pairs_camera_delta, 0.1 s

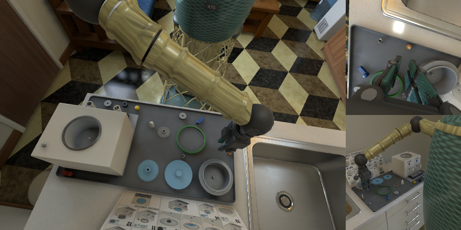R 208 118 649, -7 46 89, -14 88 -46, 21. Base. Camera 708, 6 -46 -88

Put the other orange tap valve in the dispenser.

position x=+21 y=+11 z=+2 rotation rx=-0.5 ry=+0.1 rz=-0.1 | base forward=+0 left=+0 turn_left=+0.0
